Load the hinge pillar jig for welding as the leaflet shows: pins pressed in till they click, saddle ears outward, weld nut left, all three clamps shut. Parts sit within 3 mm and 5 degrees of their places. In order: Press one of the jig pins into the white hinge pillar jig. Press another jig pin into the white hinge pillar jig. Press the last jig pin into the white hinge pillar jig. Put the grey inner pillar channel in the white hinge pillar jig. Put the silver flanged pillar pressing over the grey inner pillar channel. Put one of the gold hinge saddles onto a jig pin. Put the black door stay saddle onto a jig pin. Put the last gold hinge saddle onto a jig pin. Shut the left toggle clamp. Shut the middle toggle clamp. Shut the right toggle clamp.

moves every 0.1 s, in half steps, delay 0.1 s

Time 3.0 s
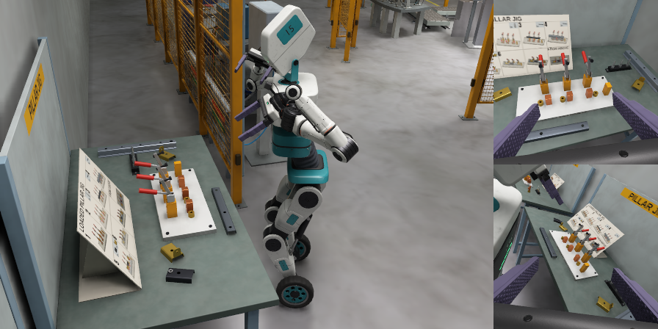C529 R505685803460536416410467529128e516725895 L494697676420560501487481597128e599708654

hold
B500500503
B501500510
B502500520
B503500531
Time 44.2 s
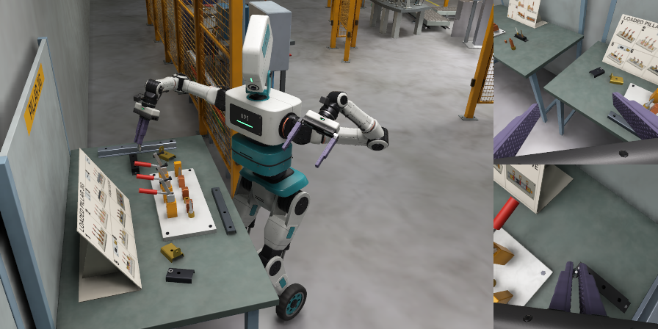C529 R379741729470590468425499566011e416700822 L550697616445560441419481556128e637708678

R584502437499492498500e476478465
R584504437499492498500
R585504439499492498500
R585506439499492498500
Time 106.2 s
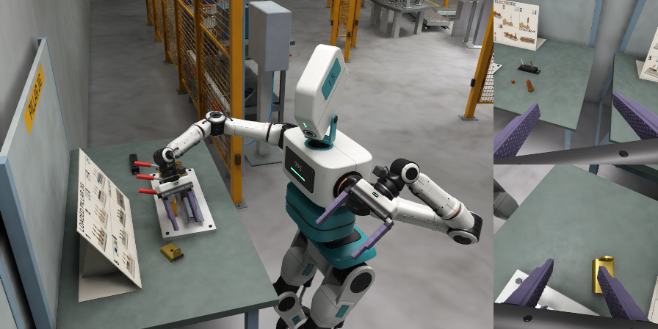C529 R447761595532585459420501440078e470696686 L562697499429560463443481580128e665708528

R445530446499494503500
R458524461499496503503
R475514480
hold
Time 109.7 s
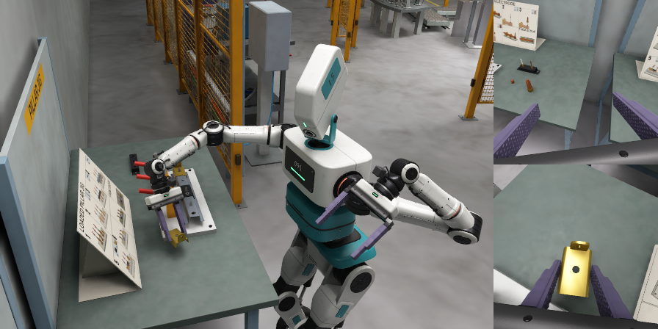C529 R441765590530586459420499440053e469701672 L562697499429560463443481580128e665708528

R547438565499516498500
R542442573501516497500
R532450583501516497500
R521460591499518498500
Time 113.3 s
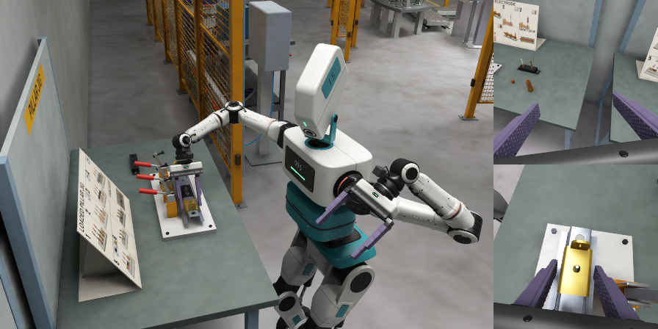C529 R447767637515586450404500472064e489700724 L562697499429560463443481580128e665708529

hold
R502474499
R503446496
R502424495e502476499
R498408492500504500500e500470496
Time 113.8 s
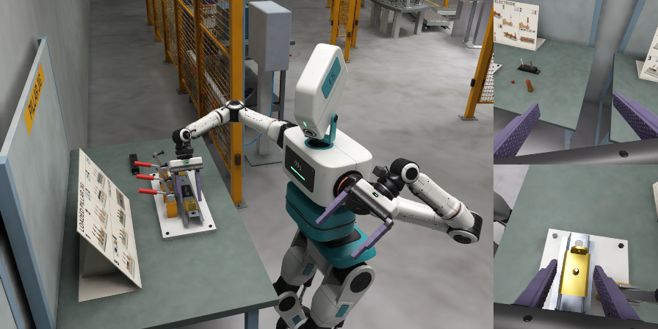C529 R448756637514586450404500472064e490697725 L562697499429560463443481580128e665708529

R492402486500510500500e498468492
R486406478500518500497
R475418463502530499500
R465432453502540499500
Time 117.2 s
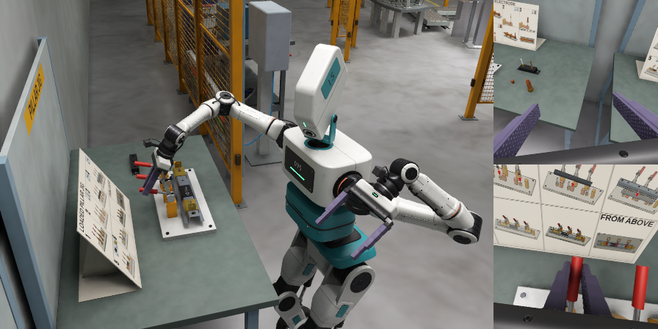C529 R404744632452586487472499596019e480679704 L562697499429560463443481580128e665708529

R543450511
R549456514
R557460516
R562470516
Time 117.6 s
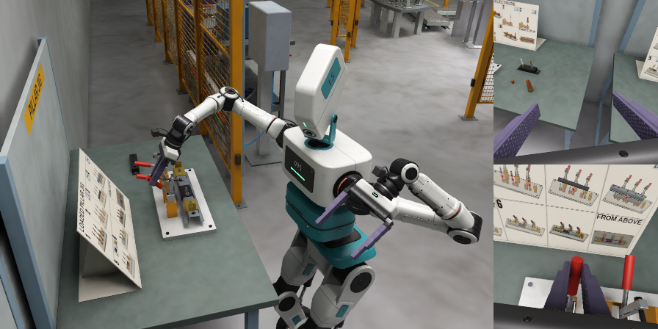C529 R413734635451586486472500596019e485677711 L562697499429560463443481580128e665708529

R564478517
R567488518500498496500e526500534
R567498518e526502534
R565506519
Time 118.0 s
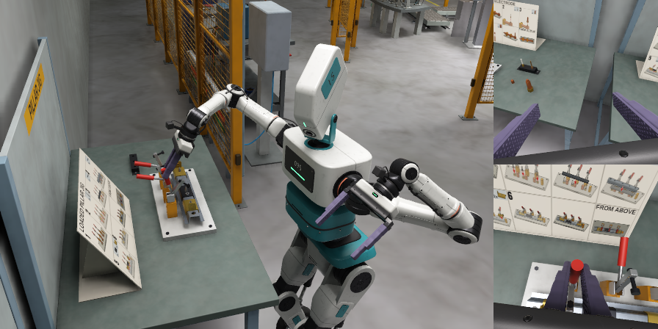C529 R424730638450585485472500596019e489677717 L562697499429560463443481580128e665708529

R562516516
R556524515
R551530513
R543534513
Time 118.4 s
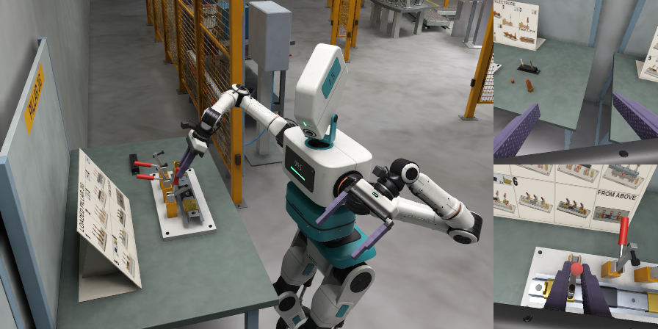C529 R437732642450585485472500596019e493680723 L562697499429560463443481580128e665708529

R533534509
R524532507
R511522503
hold
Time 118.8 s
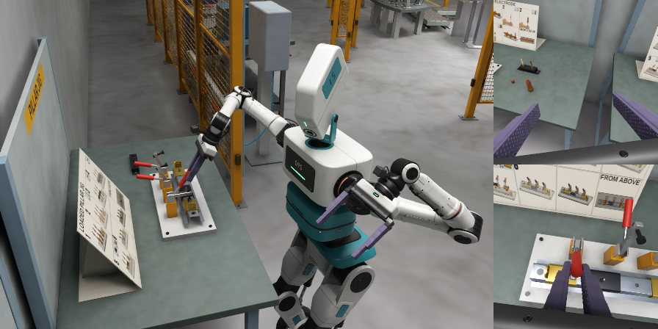C529 R445738644450585485472500596019e496684727 L562697499429560463443481580128e665708529

hold
R500514500502500495521
R500512500
hold
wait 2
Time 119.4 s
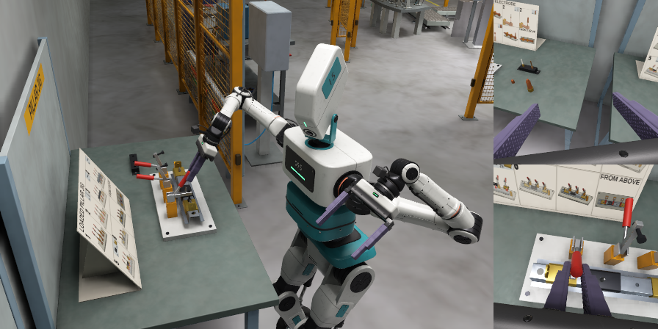C529 R445738645451586486472500596029e496684727 L562697499429560463443481580128e665708529

hold
hold
hold
hold
R499476498
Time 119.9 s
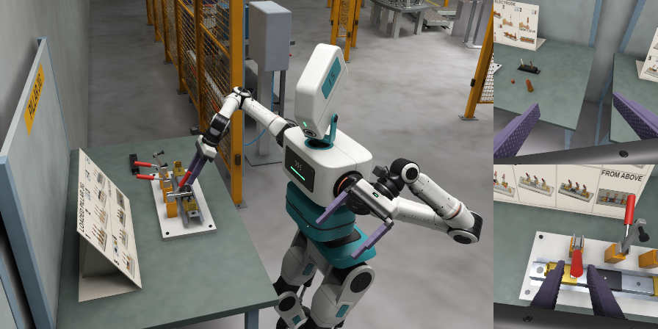C529 R445739644452587486472500596040e495684727 L562697499429560463443481580128e665708529

R493450495
R466440489e493466479
R434442484e484460468
R416454485e479468462
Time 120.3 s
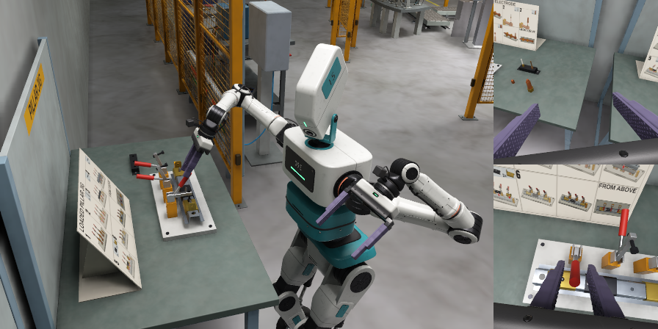C529 R440729643452587486472500596040e494680724 L562697499429560463443481580128e665708529

R409468489500498500503e476478461
R404484500
R401498516499500503500
R408516532
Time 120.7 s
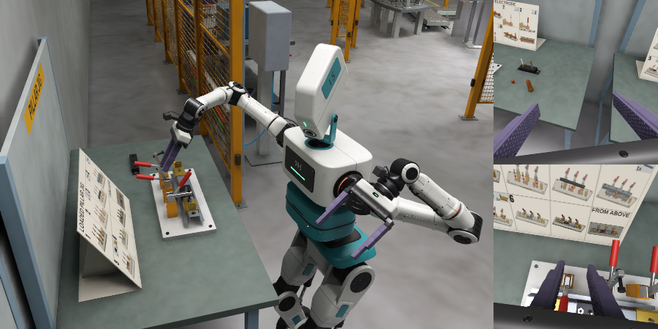C529 R420723641453587486471500596040e489675716 L562697499429560463443481580128e665708529

R418530546499500503504
R426542557
R435552561
R448566554
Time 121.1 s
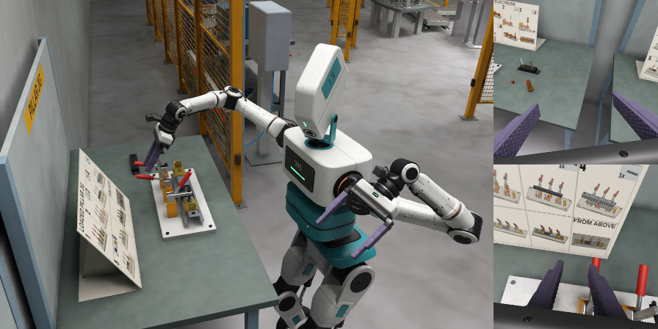C529 R402730651453587485471500596044e486679714 L562697499429560463443481580128e665708529

R460576543e498524508
R478568526
R495552507
R501530502
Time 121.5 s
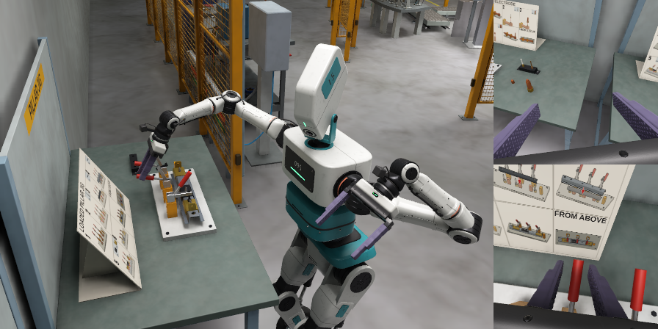C529 R395745658452587485471500596044e485684716 L562697499429560463443481580128e665708529

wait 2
R502500499
R500500500500500500460
R498500501500502500460
R497498504500502500460
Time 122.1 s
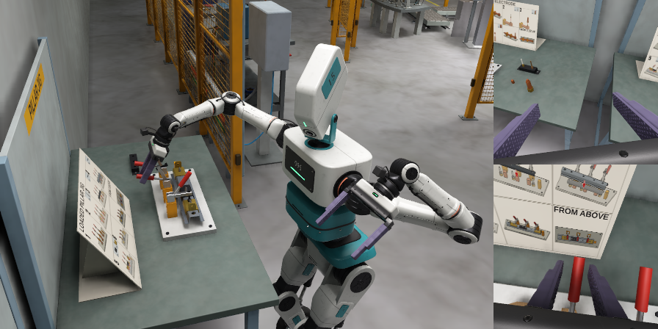C529 R395747658452587485471500596044e485686716 L562697499429560463443481580128e665708529

R499498503500502500460
hold
R504488500500500500500
R513476502
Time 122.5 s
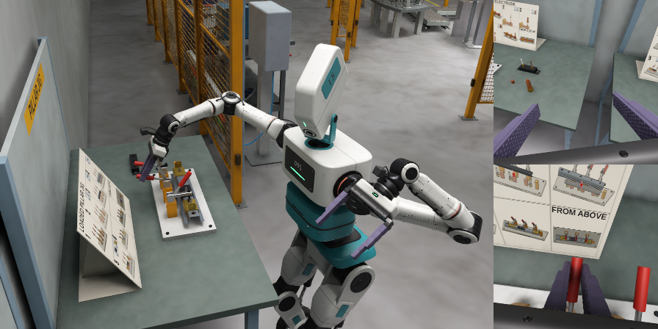C529 R394747659452587486472500596019e485686716 L562697499429560463443481580128e665708529

R523460505
R533450507
R544452510
R551456513
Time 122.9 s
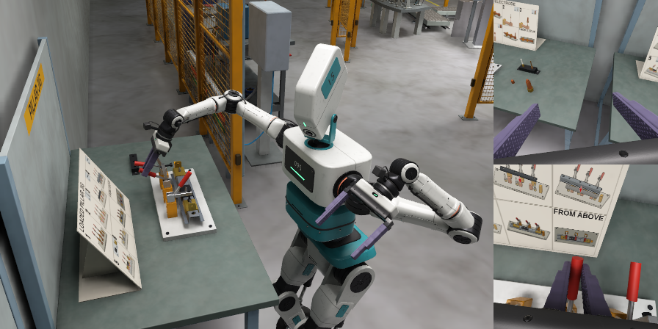C529 R398740660451586486472499596019e488685719 L562697499429560463443481580128e665708529

R558464514
R562472514
R566482516
R569490517
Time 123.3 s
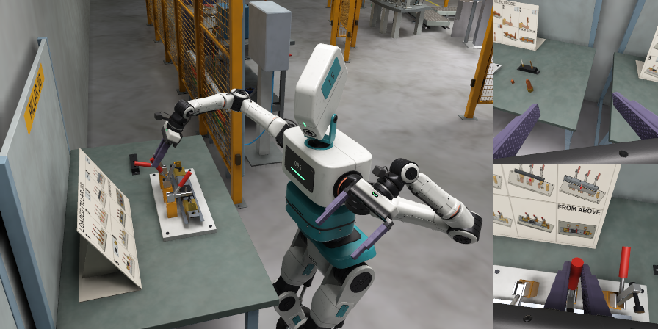C529 R411731664450585485471500596019e496688729 L562697499429560463443481580128e665708529

R569500517
R565510514
R562518514
R557526512
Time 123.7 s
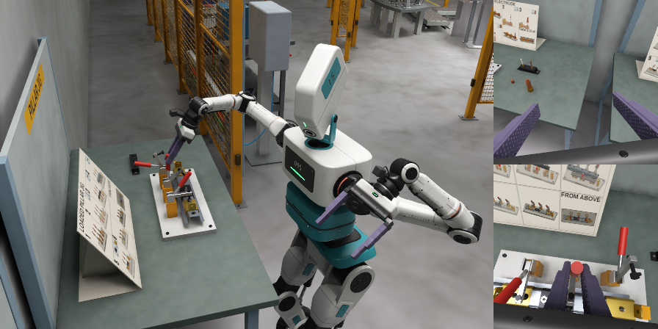C529 R425731668450585486472500596019e504694736 L562697499429560463443481580128e665708529

R551532510
R544536510
R536538507
R526536506
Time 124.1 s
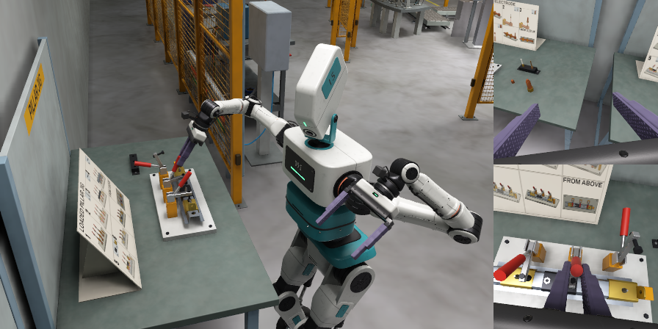C529 R434735671450585486473500596019e508699739 L562697499429560463443481580128e665708529

R512524500
hold
hold
hold
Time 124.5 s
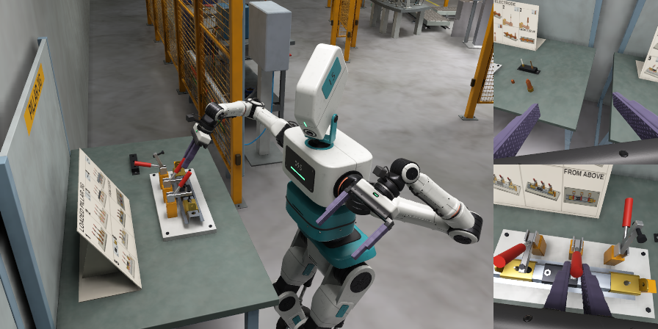C529 R437738671450585485472500596019e511702741 L562697499429560463443481580128e665708529

R502512499502500495521
R503510501
hold
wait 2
R498500501
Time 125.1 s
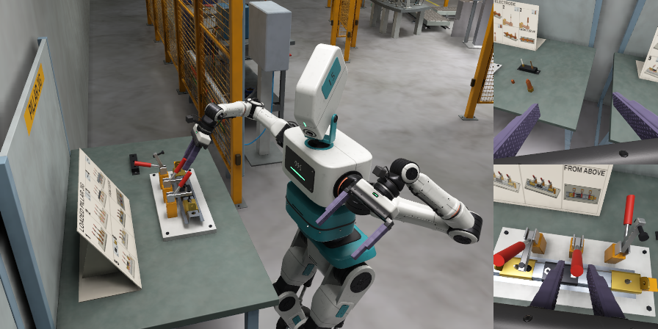C529 R437739672451586486472500596040e511702741 L562697499429560463443481580128e665708529

hold
hold
hold
R495476496
R484454493
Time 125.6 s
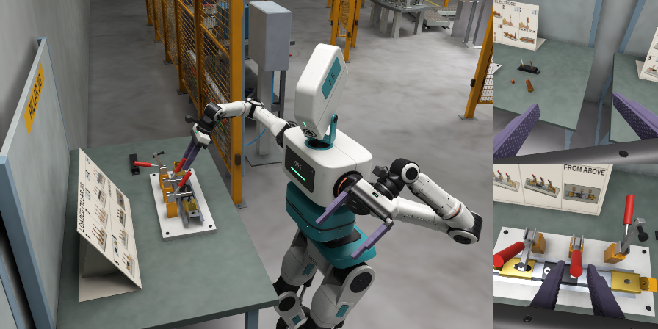C529 R437739672452587486472500596040e510702741 L562697499429560463443481580128e665708529

R451460486e467454477
R417480482e457442467
R396496486
R393508497500498500503
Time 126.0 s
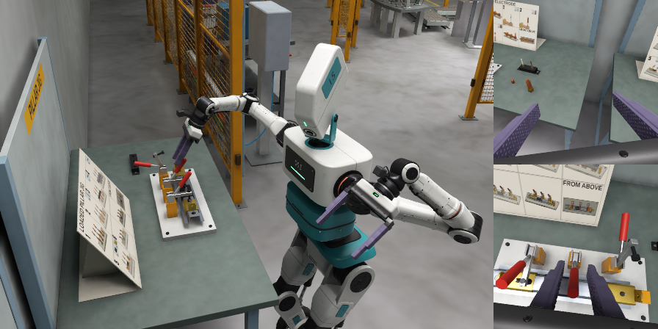C529 R427732669452587486472500596040e503693736 L562697499429559463443481580128e666708529

R396512514
R401512532
R409512550
R416514563
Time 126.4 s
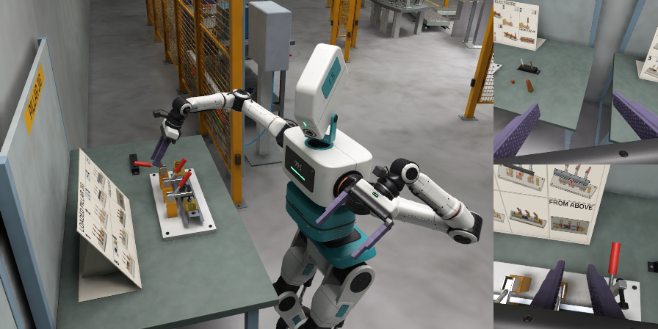C529 R402734672453587486471500596042e493686725 L562697499429560463443481580128e665708529

R427530566
R440548561e486510487
R467556539
R488552516
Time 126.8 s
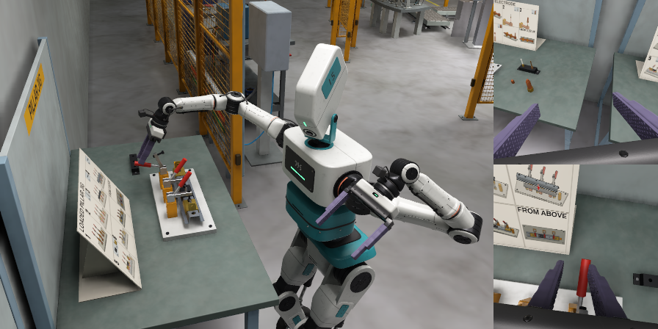C529 R387741685453587485471501596043e489688722 L562697499429560463443481580128e665708529

R497534504
R500512500501500502500
hold
R501500502
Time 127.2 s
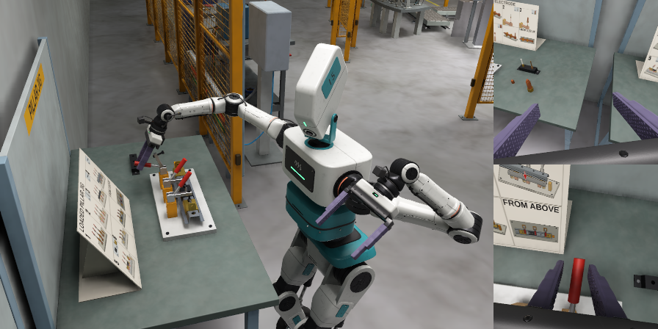C529 R387747685452587486471500596043e489690722 L562697499429560463443481580128e665708529

R501500502500500500460
R499500503500500500460
R498500505500502500460
hold
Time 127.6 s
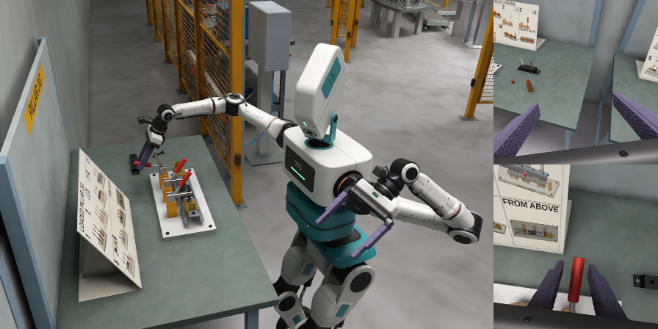C529 R387747686452587486471500596043e489690722 L562697499429560463443481580128e665708529

R501498502
R505488502500500500478
R512476505
R524460507
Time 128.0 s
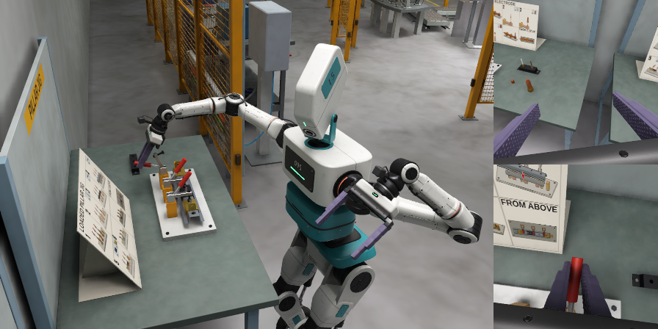C529 R387746686452587486472500596019e490690724 L562697499429560463443481580128e665708529

R533452509
R543452513
R552456515
R557464516
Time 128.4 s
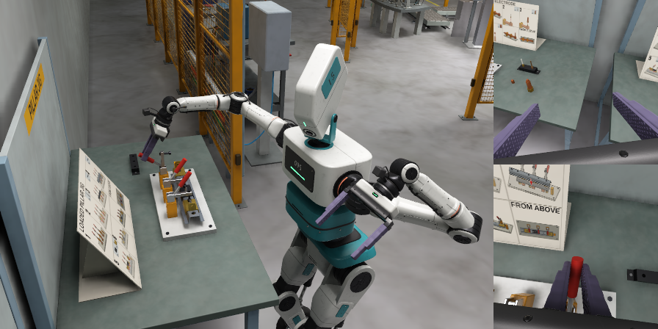C529 R393737688451586485472501596019e494690728 L562697499429560463443481580128e665708529

R562472516
R565482519
R567492518
R568502520
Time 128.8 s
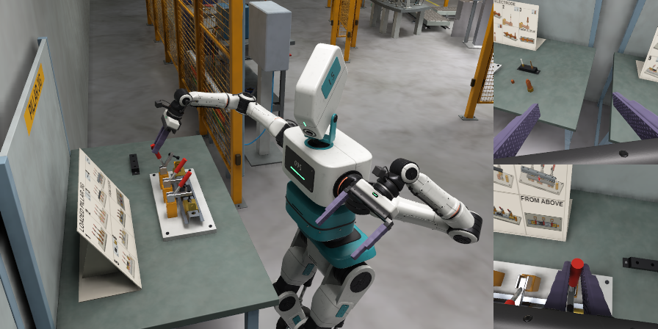C529 R405731692450585485472500596019e503694735 L562697499429560463443481580128e665708529

R563510518
R560520517
R554526516
R549532514
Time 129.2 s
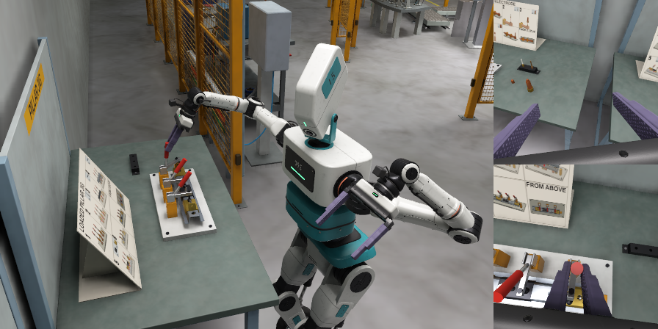C529 R420732696450585485472500596019e514705742 L562697499429560463443481580128e665708529

R541536512e527540508
R533536509e519530505
R522532506e516518505
R511524503e508506502
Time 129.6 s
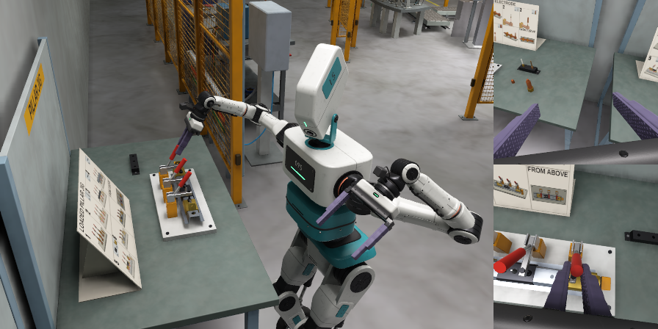C529 R429738699450586486472500596019e520713744 L562697499429559463443481580128e665708529

Re500500500
hold
hold
R501512502502500495521
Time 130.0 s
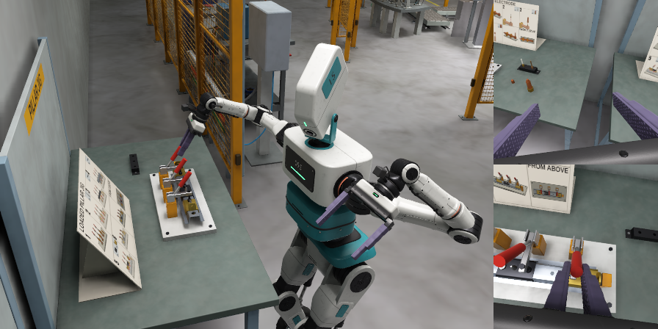C529 R429738699450585485472500596019e520713744 L562697499429560463443481580128e665708529

R501510502
R500508500
hold
hold
hold
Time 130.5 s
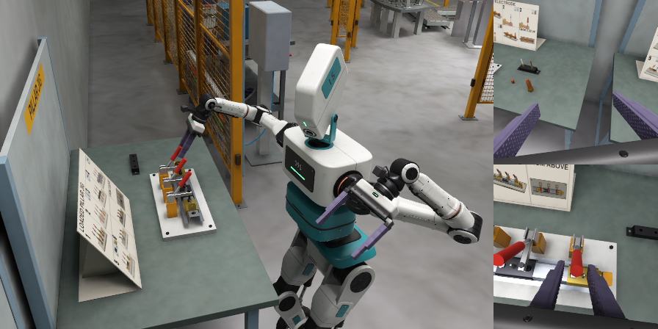C529 R429739699452586486472500596040e520712744 L562697499429560463443481580128e665708529

R498500501
hold
R500500500
hold
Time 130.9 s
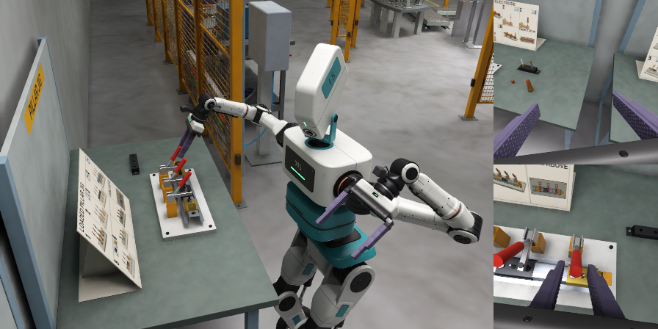C529 R429739699452587486472500596040e519712744 L562697499429560463443481580128e665708529

hold
R501474497
R505446493500498500506
R518424479
R532416466499500503515
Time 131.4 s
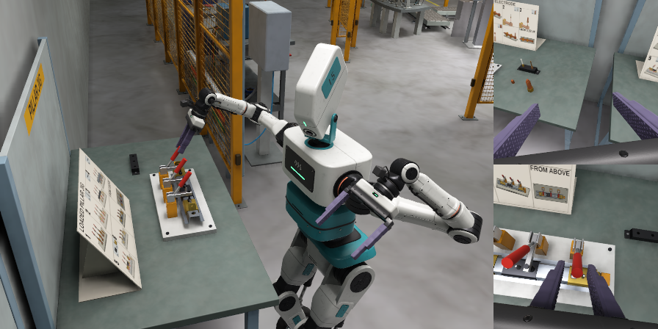C529 R430731698452587486471500596040e518710744 L562697499429560463443481580128e665708529

R546426452
R557442439499500503511
R562454431499500503500
R565462432497500504505
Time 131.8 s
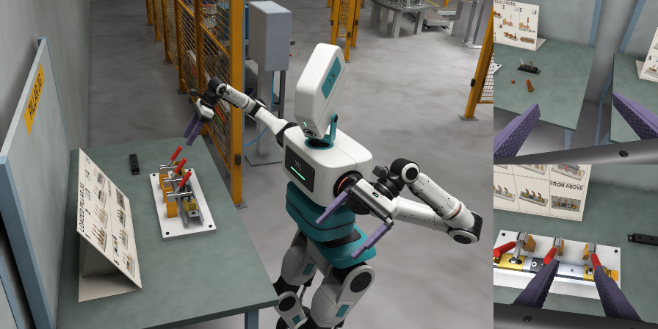C529 R443715684449585486472500596065e513703742 L562697499429560463443481580128e665708529

R553470443497500504500
R537480459
R520492478
R508498493
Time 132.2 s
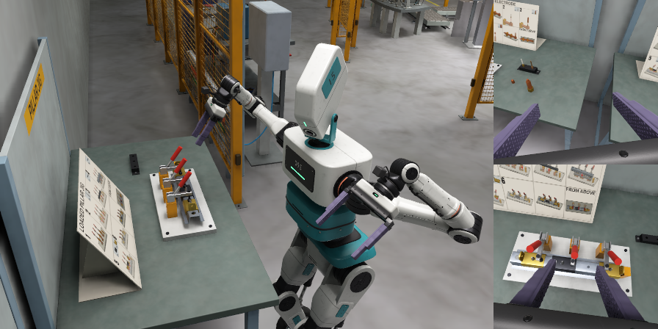C529 R452710676447584485472500596070e511699741 L562697499429560463443481580128e665708529

hold
hold
hold
hold
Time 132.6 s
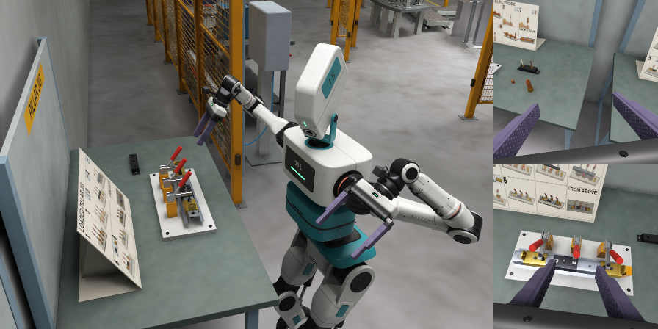C529 R452710675448584485472500596070e511699741 L562697499429560463443481580128e665708529

hold
hold
hold
hold
